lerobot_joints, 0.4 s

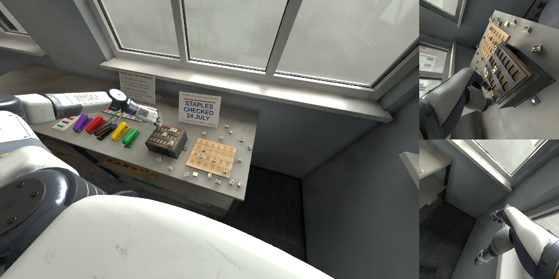R joints 16 141 -51 130 -37 8 156, 346 -471 304, 0 0 -100, 100 0 0, 96, tips 15 -12 123, 21 106 124, 4 106 125, -13 107 122, -28 104 102. L joints 87 80 -118 80 148 -48 -128, 495 485 115, 41 3 -91, -7 100 0, 4, tips 15 -33 125, 16 -60 126, 7 -44 67, -10 -41 59, -21 -40 54. Torso joints 750. Base. Head 22 53. Camera 119 28 673, 56 23 -80, 38 -93 0
{"right_j1.pos": 16.2, "right_j2.pos": 141.2, "right_j3.pos": -51.3, "right_j4.pos": 130.3, "right_j5.pos": -37.1, "right_j6.pos": 8.5, "right_j7.pos": 156.1, "right_grip.pos": 100, "right_thumb_x.pos": 14.9, "right_thumb_y.pos": -12.0, "right_thumb_z.pos": 123.1, "right_index_x.pos": 21.1, "right_index_y.pos": 105.6, "right_index_z.pos": 124.2, "right_middle_x.pos": 3.9, "right_middle_y.pos": 106.3, "right_middle_z.pos": 125.3, "right_ring_x.pos": -12.6, "right_ring_y.pos": 106.7, "right_ring_z.pos": 121.6, "right_little_x.pos": -28.1, "right_little_y.pos": 104.4, "right_little_z.pos": 102.2, "left_j1.pos": 87.3, "left_j2.pos": 80.3, "left_j3.pos": -117.8, "left_j4.pos": 80.0, "left_j5.pos": 147.6, "left_j6.pos": -48.2, "left_j7.pos": -128.1, "left_grip.pos": 4, "left_thumb_x.pos": 14.9, "left_thumb_y.pos": -33.3, "left_thumb_z.pos": 124.5, "left_index_x.pos": 15.5, "left_index_y.pos": -59.7, "left_index_z.pos": 126.0, "left_middle_x.pos": 6.6, "left_middle_y.pos": -43.9, "left_middle_z.pos": 66.5, "left_ring_x.pos": -9.6, "left_ring_y.pos": -40.8, "left_ring_z.pos": 59.4, "left_little_x.pos": -21.3, "left_little_y.pos": -40.5, "left_little_z.pos": 53.8, "t1.pos": 749.6, "forward.pos": 0.0, "left.pos": 0.0, "turn_left.pos": 0.0, "pan.pos": 22.1, "tilt.pos": 53.1}

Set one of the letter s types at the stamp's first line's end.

{"right_j1.pos": 16.1, "right_j2.pos": 141.2, "right_j3.pos": -51.2, "right_j4.pos": 130.3, "right_j5.pos": -37.1, "right_j6.pos": 8.5, "right_j7.pos": 156.1, "right_grip.pos": 100, "right_thumb_x.pos": 14.9, "right_thumb_y.pos": -12.0, "right_thumb_z.pos": 123.1, "right_index_x.pos": 21.1, "right_index_y.pos": 105.6, "right_index_z.pos": 124.3, "right_middle_x.pos": 3.9, "right_middle_y.pos": 106.3, "right_middle_z.pos": 125.3, "right_ring_x.pos": -12.6, "right_ring_y.pos": 106.7, "right_ring_z.pos": 121.6, "right_little_x.pos": -28.1, "right_little_y.pos": 104.3, "right_little_z.pos": 102.2, "left_j1.pos": 85.7, "left_j2.pos": 79.5, "left_j3.pos": -117.6, "left_j4.pos": 79.1, "left_j5.pos": 149.1, "left_j6.pos": -47.5, "left_j7.pos": -129.8, "left_grip.pos": 0, "left_thumb_x.pos": 16.0, "left_thumb_y.pos": -41.5, "left_thumb_z.pos": 122.0, "left_index_x.pos": 16.8, "left_index_y.pos": -52.0, "left_index_z.pos": 123.4, "left_middle_x.pos": 6.5, "left_middle_y.pos": -43.8, "left_middle_z.pos": 66.3, "left_ring_x.pos": -9.7, "left_ring_y.pos": -41.0, "left_ring_z.pos": 59.3, "left_little_x.pos": -21.0, "left_little_y.pos": -40.4, "left_little_z.pos": 53.7, "t1.pos": 749.6, "forward.pos": 0.0, "left.pos": -0.1, "turn_left.pos": 0.0, "pan.pos": 22.1, "tilt.pos": 53.1}
